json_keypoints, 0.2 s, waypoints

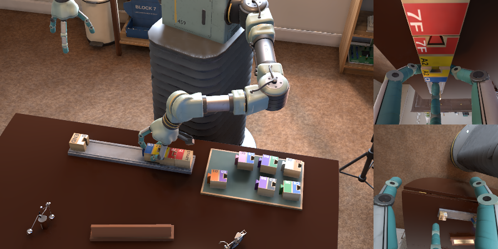R 411 -321 267, 0 0 -100, 0 100 0, 142, tips 0 -82 147, 71 41 147, -71 41 147. L 557 115 56, 15 -43 -89, 67 71 -22, 47, tips 0 34 146, 29 -17 146, -23 -14 145. Base. Camera 1451 795 1238, -62 -38 -69, -52 85 0
{"right": {"points": [411.7, -321.2, 387.4, 411.5, -402.0, 267.2, 411.5, -239.9, 267.5], "thumb": [0.0, -81.8, 146.7], "index": [70.7, 40.8, 146.7], "middle": [-70.7, 40.8, 146.7]}, "left": {"points": [539.3, 165.7, 162.9, 579.7, 138.2, 48.4, 535.0, 91.2, 63.3], "thumb": [0.0, 33.6, 146.2], "index": [29.1, -16.9, 146.3], "middle": [-22.9, -13.8, 145.3]}, "base": [0.0, 0.0, 0.000]}

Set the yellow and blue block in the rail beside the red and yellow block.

{"right": {"points": [411.7, -321.2, 387.3, 411.5, -402.2, 267.3, 411.5, -240.1, 267.3]}, "left": {"points": [539.9, 164.4, 158.0, 575.6, 132.6, 45.0, 540.6, 95.6, 56.3], "thumb": [1.0, 20.6, 142.2], "index": [15.0, -2.1, 140.2], "middle": [-17.8, -9.8, 143.2]}, "base": [0.0, 0.0, -0.001]}
